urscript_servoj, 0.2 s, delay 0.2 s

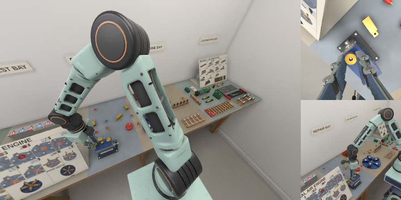R joints -13 31 41 115 -28 44 7, 326 312 137, -1 0 -100, 90 -44 -1, 22. Torso joints 426. Base. Camera -6 103 714, 65 -27 -71, -38 -92 0
servoj([-0.2223, 0.5346, 0.7121, 2.0146, -0.4871, 0.7710, 0.1135])
rq_move(214)
set_torso([0.426])
set_base([0.000, 0.000, 0.0000])

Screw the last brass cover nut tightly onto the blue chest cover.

servoj([-0.4103, 0.4802, 0.4808, 2.0089, -0.3255, 0.7324, 0.8544])
rq_move(228)
